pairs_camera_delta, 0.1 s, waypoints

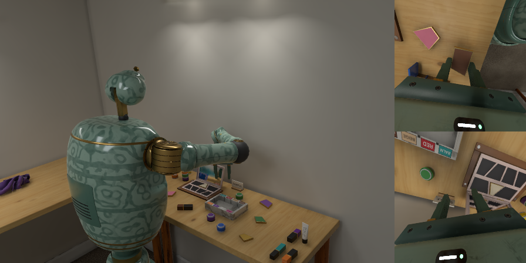R 125 220 1703, 8 94 32, -97 0 23, 52. L -221 294 1707, 8 95 31, -74 26 -62, 40. Base. Camera 837, -7 -95 -31

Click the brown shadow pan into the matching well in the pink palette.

R: position x=+27 y=+6 z=-19 rotation rx=+1.3 ry=+20.2 rz=+7.1 grip=+6 | L: position x=+19 y=-31 z=+1 rotation rx=+1.5 ry=+14.5 rz=+4.8 grip=-40 | base forward=+0 left=+0 turn_left=+0.0
